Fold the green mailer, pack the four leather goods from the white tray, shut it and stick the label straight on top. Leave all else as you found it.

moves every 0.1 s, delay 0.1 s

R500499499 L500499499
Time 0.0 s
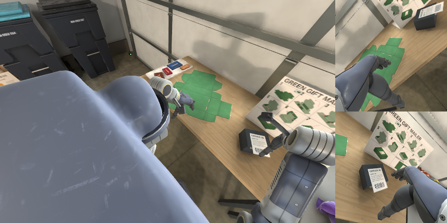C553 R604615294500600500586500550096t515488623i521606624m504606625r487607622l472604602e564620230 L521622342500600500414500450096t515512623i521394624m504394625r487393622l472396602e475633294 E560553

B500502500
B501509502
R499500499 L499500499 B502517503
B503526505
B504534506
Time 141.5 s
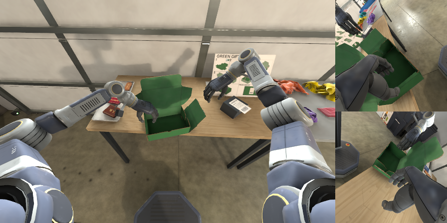C549 R566613373500600500403500475052t515513624i521580626m504580625r488581622l472582610e592572309 L474629348500600500400500492044t515483625i521424625m504424625r488423621l473421609e394579293 E500549

R501505495500501500500 L493503497500502500500
R502512492 L488508495500503500500
R501516490500502501500 L490514496
R500517491 L495519497e500507497
R499517494500501500500 L498521498
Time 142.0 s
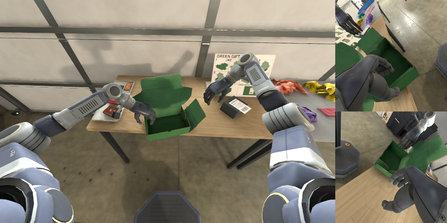C549 R566617371500600500403500476052t515513624i521580626m504580625r488581622l472582610e595576306 L471632347500600500400500495044t515483625i521424625m504424625r488423621l473421609e393582290 E500549

R497514496 L499518499
R497508498 L499510499
hold
L500499499
hold
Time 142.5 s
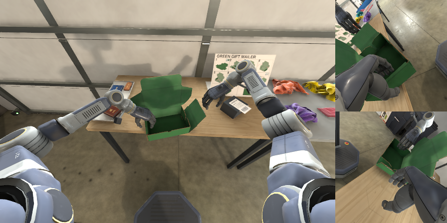C549 R565623370500600500403500477052t515513624i521580626m504580625r488581622l472582610e595580304 L470640346500600500400500495044t515483625i521424625m504424625r488423621l473421609e394585289 E500549

hold
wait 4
L500502500t500495500i500505500m500505500r500505500l500504500
L500506500
L500508499t500495500i500505500m500505500r500505500l500504500
R498500498 L500508498t500495500i500506500m500505500r500505500l500504500
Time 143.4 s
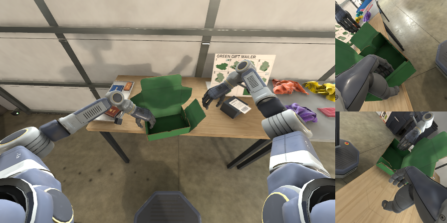C549 R565623370500600500403500477052t515513624i521580626m504580625r488581622l472582610e595580304 L470642347500600500400500495036t515479625i521428625m504428625r488427621l473424609e394585290 E500549

R491502496 Lt500495500i500505500m500505500r500505500l500504500
R483505495 L499501499t500495500i500506500m500505500r500505500l500505500
R476505493 Lt500495500i500506500m500505500r500505500l500505500
R471503492 Lt500494500i500506500m500505500r500505500l500505500
R470498492e497504501 Lt500495500i500506500m500505500r500505500l500505500
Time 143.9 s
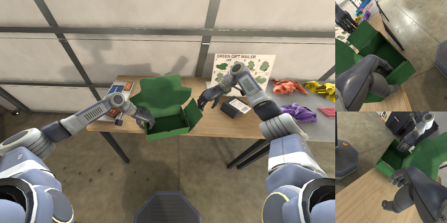C549 R557625368500600500403500477052t515513624i521580626m504580625r488581622l472582610e595584304 L470643346500600500400500494021t515472625i521437626m504436626r488435621l472431609e394587289 E500549

R470494492 Lt500499500i500506500m500506500r500505500l500505500
R470492492 Li500506500m500506500r500505500l500506500
R470493492 Li500506500m500506500r500505500l500506500
R470496492 Li500506500m500506500r500505500l500506500
R470501492 Li500505500m500506500r500505500l500506500
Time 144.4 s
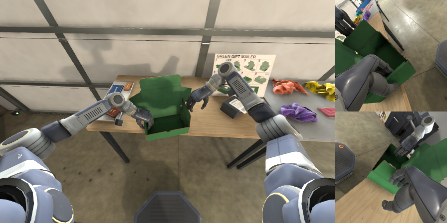C549 R540622364500600500403500477052t515513624i521580626m504580625r488581622l472582610e593586304 L470643346500600500400500494011t515470625i521445626m504444626r488442622l472440609e394587289 E500549

R471507492 Lt500490498i499504498m500501499r500508500l500508500
R474512493e492506502 Lt502476492i499510495m500503497
R479518494m500503500 Lt504464485i498515492m501505496
R483523495m500504500 Lt504465484i498518491m501506496
R490527496i500503500 Lt503466484i499521489m501507496r500502500l501502500
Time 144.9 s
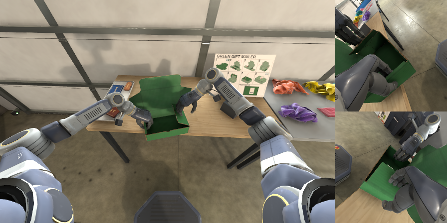C549 R527629361500600500403500477050t515513624i521577625m504579625r488581622l472582610e589590305 L470643346500600500400500494004t515466624i518447625m504448624r488450622l472449610e395587289 E500549

R495529497m500502500 Lt504467485i501522490m500508496r501505497
R498527499i500505500
R501524499 Lt502467485r501505498
R504521500i499500500m500500501 Lt501473490i498518492m501505498r500502499
R506518500i500499500e499502499 Lt501476491i499516492m501504498
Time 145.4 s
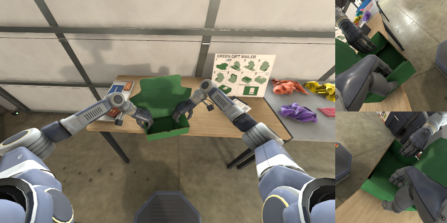C549 R524643360499600500403499477054t515513624i521582625m504582625r488581622l472582610e586597303 L470643346500600500400500494003t516466624i521447626m504449624r488452621l473450610e395587289 E500549

R508514501 Lr501503498
R509509501i500498500 Lt500472488i495517491m500505497
R506505500m500499500 Lt497468486i491518491
R503502500m500498500 Lt497465483i491520490m500505497
Lt498466484i494522489m500506497
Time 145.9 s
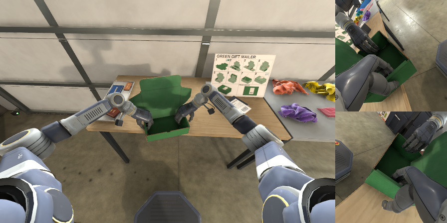C549 R527648361499600500403499477053t515513624i521581625m504581625r488581622l472582610e586598302 L470643346500600500400500494003t518466624i523447626m504449624r488452621l473450610e395587289 E500549

Lt499471487i497521490
R501500499500499499500t500504500r500496500l501497500 Lt499468485i497523489m501508496
R501500499500495500500t500505500i500500501m499500500r500495500
R501501499500491500500t500505500i500500501m500501500r500495500l500497500
R502501500500489500500t500504500i501500500m500501500r500499500l500497500 Lt498475489i498519491m500506497r500503499
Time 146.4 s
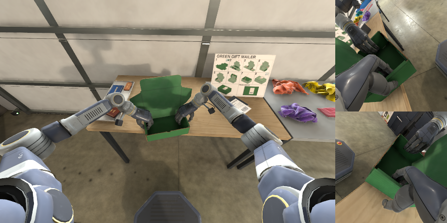C549 R527649361499600500404499472049t515517625i521581626m504580625r488578622l473580610e585598303 L470643346500600500400500495003t517466624i522447626m505449624r488451621l473450610e395587289 E500549

R502501500500490500500t500504500i500500499m501500500r500501500l500497500 Lt497477491i498517492m500505498r500502499
R501500499501494500500t500504500i500501500l500497500 Lr500503499
Rt500504500l500497500 Lt499474490i500519492m500506497r501504498
Rt500504500l500497500 Lt501470487i500520490m500508496
Rt500504500i500501500l500497500 Lt499477491i500517493m500506497
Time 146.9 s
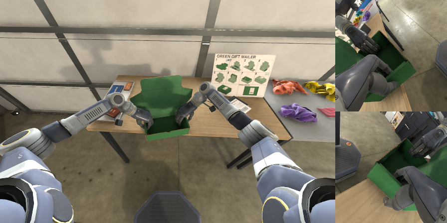C549 R528649361499600500408500461045t515522625i521584626m505581625r487578622l473575610e582596305 L470643346500600500400500495004t515466624i521447626m504448624r487451621l473450610e395587289 E500549

Rt500504500l500496500
Rt500504500l500496500 Lt498475490i496517492
Rt500504500i500501500m499499500l500496500 Lt498470487i493518491r500502499
Rt500504500m499499500l500495500 Lt498466485i492519490m501505497r500502499
Rt500504500l500495500 Lt498465484i492520490m501506497
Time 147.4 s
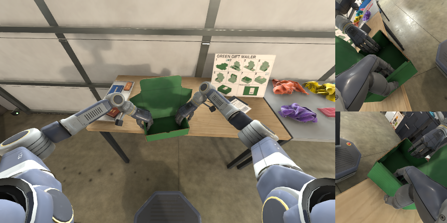C549 R528649361499600500408500461041t516528625i521586626m504582626r487578622l472570610e582596305 L470643346500600500400500494004t517468625i525448626m504450624r488452621l473450610e395587289 E500549

Ri500501500l500494500 Lt499470487i497519491m501506497
Rt499503500l500500499 Lt498477491i498516492m500505497
Rt499503500 Li498517492
R501500499t500503500i500501500 Lt500474489i501518491m500506496r501504498
Rt500504500 Lt501470487i502520491m501508496
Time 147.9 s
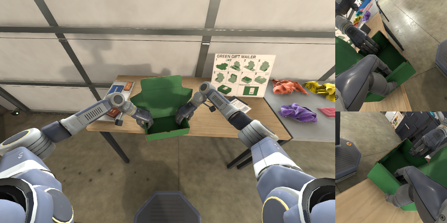C549 R528649361499600500408500461036t515533625i521587626m504582625r487578622l472568609e582596305 L470643346500600500400500495004t515467624i520447625m504449624r487451621l473450610e395587289 E500549

Lt499476491i499516493m501506498
Rt500504500i500501500
Rt500504500 Lt499477491m500506497
Rm500499500 Lt499473489i496518492
Rt500504500i500501500 Lt499469487i495519491m500507496
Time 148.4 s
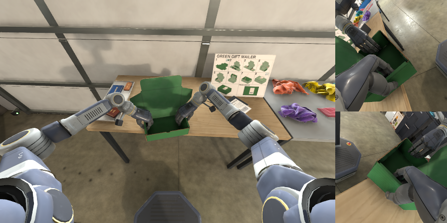C549 R528649361499600500408500461032t515538625i521588626m504582626r487578622l472568609e582596305 L470643347500600500400500494004t516467625i524448626m505449624r488452621l473450610e395587289 E500549

Rt501512495i500494500m500496499r500502500l500514500 Lt500466484i496521489
Rt503526487i500485499m501491498 Lt500473489i499518492m500506497
Rt504532482i500481499m501488498r500501500 Lt499476491i500516493m500505497r501503499
Rt503524487i500486499m500490498r500498500 Lt499474490
Rt503525486i499485499m500490498r500497500 Lt499470487i494517491m500505497
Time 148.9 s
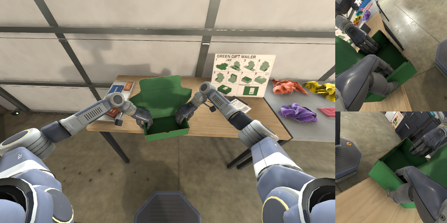C549 R528649361500600500408500461020t516546622i521582626m505579625r487580622l472582609e582596305 L469643347500600500400500494004t518469625i527449625m504450623r488453621l473450610e394587289 E500549

Rt504526484i499485498m500491498l500499500 Lt497464484i491517491
Rt505527483i499486498r500502500 Lt498463483i492519490m500505498
Rt506530482i499485497m500491498r500494499l500496501 Li495519490m501505497r500502499
R497498498500499500500l500496501 Lt500465484
R496498498t506529483
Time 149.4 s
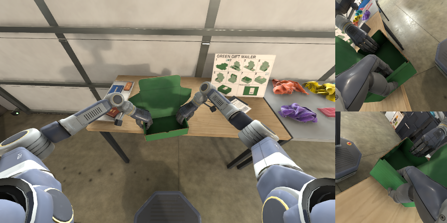C549 R529649361500600500408500461009t515550620i521575625m505572623r487575621l472580609e582596305 L469643346499600500400499494004t516468625i521449625m504450623r488452621l473450610e394587289 E500549

Rt505528484i500488497m500493499r500496500
Rr500498500
Rt504529485i500486497m500492499r500496500
Rt504529484m500492498r500499500 B503503497
Rr500502501 B511510492
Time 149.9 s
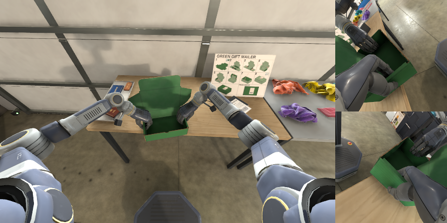C549 R529649361501600500408501461004t516553622i521573625m504570624r487569621l472578610e582595305 L469643346499600500400499494004t516468625i522449625m505451623r488452621l473450610e394587289 E500549

Rt504529482i499485496m500491497r500504501 B521519484
B530527477
Rr500501500 B538534472
Rr500498499 B543539468
Rr500497499 B546541465
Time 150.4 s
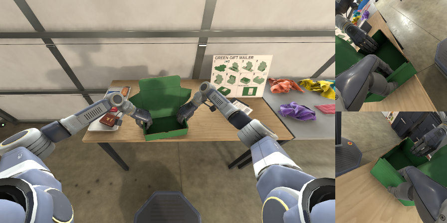C549 R529649362501600500408501461004t516553622i521573625m504570625r487572622l472578610e583595305 L468644347499600500400499494004t516468625i522449625m505451623r488452621l473450610e396587286 E500549

B546540465
R496498497 B544538467
Rr500502501 B540535470
B533530474
Li498518491m500505498r501503498 B525523480
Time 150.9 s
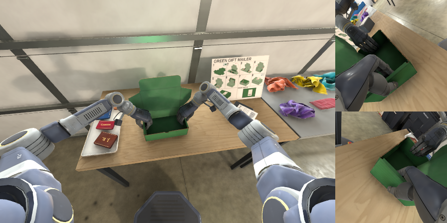C549 R530649361501600500408501461004t516553622i521573625m504570625r487570621l472578610e583595304 L469643346499600500400499494004t516468625i522449625m505451623r488452621l473450610e396586285 E500549

B516514488
hold
hold
Rt504528483m500491496
Lt500464483r500502499
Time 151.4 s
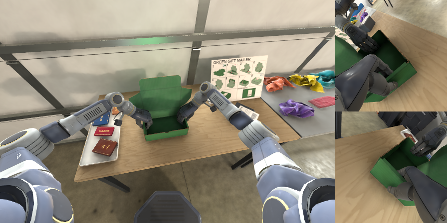C549 R529649361501600501408501461004t516553622i521573625m504570625r487571622l472578610e582595305 L469643346499600500400499494004t515468625i520449625m504450623r488452620l473450610e394586289 E500549

hold
hold
hold
hold
hold
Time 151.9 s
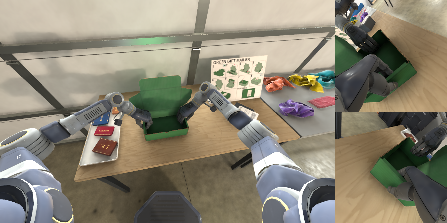C549 R529649361501600500408501461004t516553622i521573625m504570624r487571622l472578610e582595305 L469643346499600500400499494004t515468625i520449625m504450624r488452621l473450610e394586289 E500549

Rt502515493i500492499m500495499 Lt500481494i500509496m500503499r500501499
Rt500499500i500499500m500499500 Lt500501500i500501500m500501500r500501500
Rt500499500i500502500m500502500r500502500l500502500 Lt500501500i500498500m500498500r500498500l500498500
Rt500499500i500504500m500503500r500503500l500503500 Lt500502500i500497500m500497500r500497500l500497500
Rt500499499i500505500m500505500r500505500l500504500 Lt500501499i500495500m500495500r500495500l500495500
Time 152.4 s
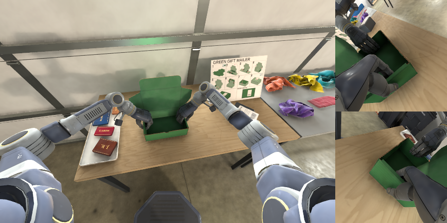C549 R529649361500600500408500461009t516548624i521574625m504571624r487572622l472579610e582595305 L469643346500600500400500494009t515472625i520448625m504450624r488451620l473450609e394587289 E500549

Rt499489500i500508500m500508500r500507500l501505500 Lt500503499i500489500m500489501r500492500l499489500
Rt499477499i500504500m500505500r500504500l500505500 Lt500509499i500484501m500486501r500481501l499483500
Rt499472499i500501500m500501501r500499500l500502500 Lt500508499i501486500m500485501l500487500
Rt500483500i500496500m500497501r500495500l500499499 Lt500503500r500487501l500491500
Rt500494501i500494500m500495500r500493500l500496500 Lt500497500i501497500l501493500
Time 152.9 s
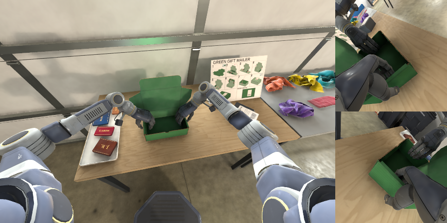C549 R528649361500600500408500461040t515524623i521580625m504577625r487577622l472585610e582595305 L470643346500600500400500495035t515481624i520431625m504432625r488432621l472432610e395587289 E500549

Rt500501501i500493500m500494500l500494500
Ri500493500m500496500l500494500
Rl500493500
Rl500495500
hold
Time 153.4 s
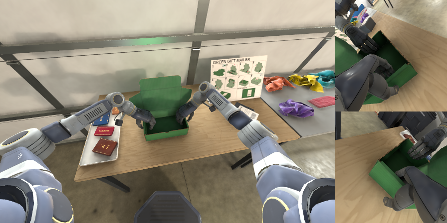C549 R528649361500600500408500461034t515522624i521571625m504571625r487571622l473576610e582595305 L470643346500600500400500495033t515478624i521429625m504430625r488429622l473426610e395587289 E500549

hold
R500499499
R499499499 L499499499
R498499498
R497498498 L498499499
hold
R498498499 L498498498
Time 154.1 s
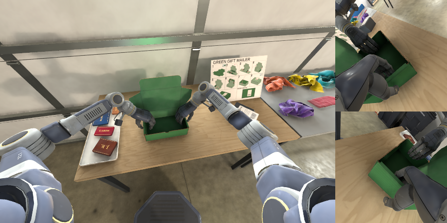C549 R527649361500600500408500461033t515523624i521570625m504571625r487571622l473574610e581595306 L469643346500600500400500495033t515478624i521429625m504430625r488429622l473426610e394587289 E500549

R498499498
R497499498 L499499499
R498497498 L498496499
R498493499 L498491499
R498486499 L499484499
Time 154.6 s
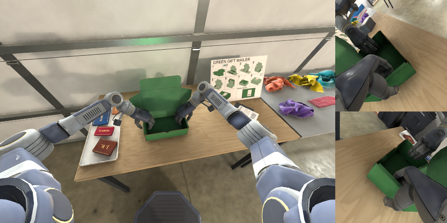C549 R526648361500600500408500461033t515523624i521570625m504571625r487571622l473574610e581596306 L468642346500600500400500495033t515478624i521429625m504430625r488429622l473426610e394586288 E500549

R499476498 L500479498
R501470498 L498478497500499500500
R501468499 L495481497500497500500
R504474497500504500500 L491487494500494500500e491492492
R510484492500510500500 L487494493500491500500e488494486
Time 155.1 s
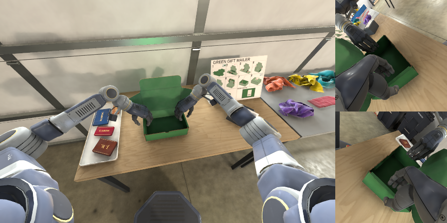C549 R525635361500600500408500461033t515523624i521570625m504571625r487571622l473574610e583592307 L467633346500600500400500492033t515478624i521429625m504430625r488429622l473426610e391583287 E500549

R515493489500514501500 L489501493500492500500
R516499489499514501500e521509482 L495505495
R512504492499510500500 L499508498500499500500
R506509496500505500500 L499509500
R501512498 L498510500
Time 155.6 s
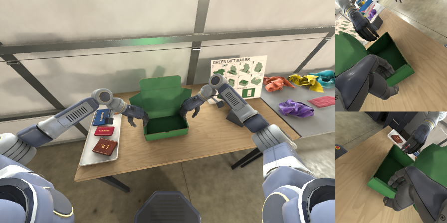C549 R532632357499600500402499481033t515523624i521570625m504571625r487571622l473574610e593595300 L462633343500600500402500482033t515478624i521430625m504430625r488429622l473426610e387582282 E500549

R500513499 L497514499
R501515500 L497516499
R502515500i500502501 L497515500i500498501m500499501
Ri500503502m500502501
hold
